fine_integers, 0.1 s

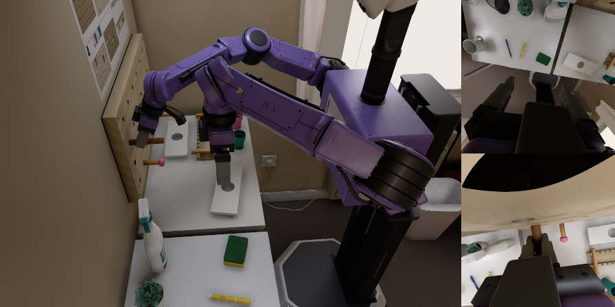R 701 -77 1052, 42 0 -91, 0 -100 0, 18. L 458 185 1188, 0 0 -100, 0 -100 0, 94. Base. Camera 467 749 1723, -4 -74 -67, -100 7 -2
70077,-7674,105204,-30647,-42,-6805,1755,45793,18510,118752,-31415,-16,-15,9400,0,0,0

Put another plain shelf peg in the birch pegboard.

70430,-7707,105226,-30637,-34,-6846,0,45784,18467,118751,-31418,-20,-13,9400,-2,2,1
